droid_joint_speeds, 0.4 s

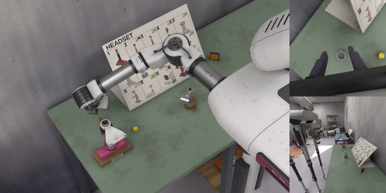R joints 1 101 -111 83 -104 89 125, 795 271 109, 41 -36 -84, -67 -74 -1, 50. Torso joints 667. Base. Camera -290 649 1398, 59 -31 -75, -56 -83 -9

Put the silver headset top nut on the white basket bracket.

[0.41, -0.18, 0.25, 0.08, 0.31, -0.58, -1.60, 0.52, 0.000, 0.000, 0.000, 0.000]
